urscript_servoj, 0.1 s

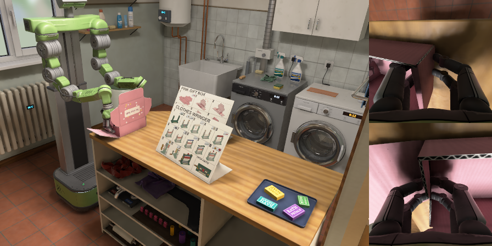R joints -12 0 39 70 36 -117 -37, 561 -106 874, 23 -1 -97, 2 100 0, 0, tips 19 -8 142, 18 4 141, -18 5 141, -18 -7 142. L joints -1 -11 57 56 59 -121 -46, 520 117 874, 7 -30 -95, 3 95 -30, 6, tips 18 10 144, 18 -11 143, -18 -11 144, -18 10 143. Torso joints 749. Base. Camera 1944 -1140 1739, -56 71 -43, 78 63 4
servoj([-0.2159, -0.0047, 0.6761, 1.2172, 0.6349, -2.0492, -0.6536]) # right
rq_move(255) # right
set_thumb([0.019, -0.008, 0.142]) # right
set_index([0.018, 0.004, 0.141]) # right
set_middle([-0.018, 0.005, 0.141]) # right
set_ring([-0.018, -0.007, 0.142]) # right
servoj([-0.0121, -0.1868, 1.0028, 0.9781, 1.0358, -2.1157, -0.7949]) # left
rq_move(243) # left
set_thumb([0.018, 0.010, 0.144]) # left
set_index([0.018, -0.011, 0.143]) # left
set_middle([-0.018, -0.011, 0.144]) # left
set_ring([-0.018, 0.010, 0.143]) # left
set_torso([0.749])
set_base([0.000, 0.000, 0.0000])

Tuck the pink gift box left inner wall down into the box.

servoj([-0.2156, -0.0016, 0.6646, 1.2113, 0.6285, -2.0343, -0.6612]) # right
set_thumb([0.019, 0.012, 0.130]) # right
set_index([0.018, -0.024, 0.121]) # right
set_middle([-0.018, -0.025, 0.120]) # right
set_ring([-0.018, 0.024, 0.120]) # right
servoj([-0.0136, -0.1822, 1.0008, 0.9754, 1.0329, -2.1155, -0.7953]) # left
rq_move(255) # left
set_thumb([0.018, 0.002, 0.140]) # left
set_index([0.018, 0.004, 0.136]) # left
set_middle([-0.018, 0.009, 0.134]) # left
set_ring([-0.018, -0.006, 0.136]) # left
set_base([0.000, 0.000, 0.0003])
